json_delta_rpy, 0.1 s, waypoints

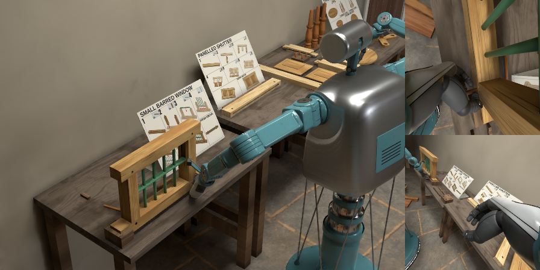R 359 -403 353, -14 33 -93, 77 63 10, 23, tips 15 28 125, 24 66 125, 6 66 125. L 397 498 45, 79 -49 -37, 12 -47 87, 9, tips 18 -30 107, 18 -63 108, 6 -44 70. Base. Camera -1037 1617 1387, 66 -54 -52, -63 -78 0

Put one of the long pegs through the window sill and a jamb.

{"right": {"position": {"x": 0.1, "y": 0.1, "z": 0.2}, "thumb": {"thumb_x": 0.1, "thumb_y": -0.2, "thumb_z": 0.0}, "index": {"index_x": 0.0, "index_y": 0.1, "index_z": 0.0}, "middle": {"middle_x": 0.0, "middle_y": 0.1, "middle_z": 0.0}}, "left": {"position": {"x": -14.1, "y": -1.6, "z": 0.0}, "rotation": {"roll": -0.1, "pitch": 0.2, "yaw": -0.6}, "thumb": {"thumb_x": 0.3, "thumb_y": -0.2, "thumb_z": -0.4}, "index": {"index_x": -0.1, "index_y": -0.4, "index_z": 0.0}, "middle": {"middle_x": 0.0, "middle_y": 0.0, "middle_z": 3.0}}, "base": {"forward": 0.0, "left": 0.1, "turn_left": 0.0}}
